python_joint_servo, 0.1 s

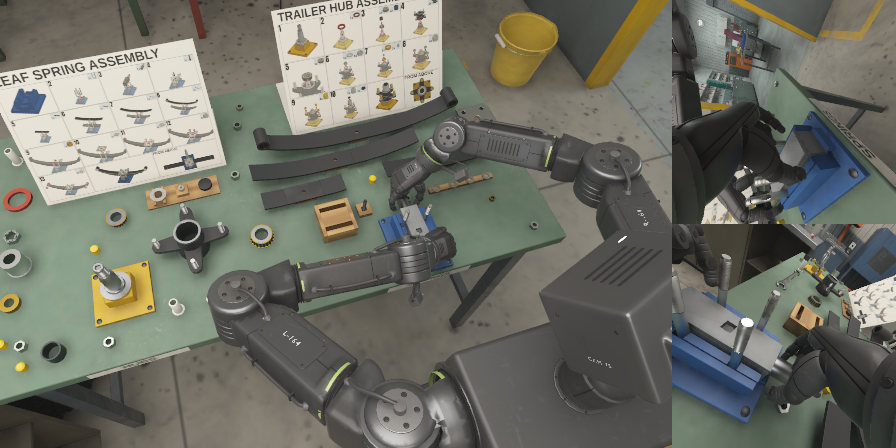R joints 80 24 -97 70 119 -59 -52, 535 -28 43, -17 -3 -99, 2 100 -4, 27, tips 13 12 104, 13 66 105, 6 36 62, -8 34 55, -18 33 50. L joints 70 37 -93 130 36 -52 5, 398 -24 76, 48 -3 -88, 2 100 -3, 37, tips 13 -5 105, 13 -74 105, 5 -37 62, -8 -33 55, -18 -33 50. Torso joints 705. Base. Camera 41 324 988, 45 -17 -88, -30 -95 3
right.servo_j([1.395, 0.412, -1.692, 1.214, 2.078, -1.024, -0.902])
right.gripper.move(0.027)
right.move_thumb(0.013, 0.012, 0.104)
right.move_index(0.013, 0.066, 0.105)
right.move_middle(0.006, 0.036, 0.062)
right.move_ring(-0.008, 0.034, 0.055)
right.move_little(-0.018, 0.033, 0.050)
left.servo_j([1.217, 0.640, -1.625, 2.271, 0.625, -0.914, 0.083])
left.gripper.move(0.037)
left.move_thumb(0.013, -0.005, 0.105)
left.move_index(0.013, -0.074, 0.105)
left.move_middle(0.005, -0.037, 0.062)
left.move_ring(-0.008, -0.033, 0.055)
left.move_little(-0.018, -0.033, 0.050)
torso.move(0.705)
base.move(0.000, 0.000, 0.000)

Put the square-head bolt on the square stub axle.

right.gripper.move(0.026)
right.move_ring(-0.008, 0.034, 0.054)
left.servo_j([1.287, 0.643, -1.585, 2.309, 0.721, -0.954, 0.084])
left.gripper.move(0.038)
left.move_ring(-0.008, -0.033, 0.056)
left.move_little(-0.017, -0.033, 0.050)
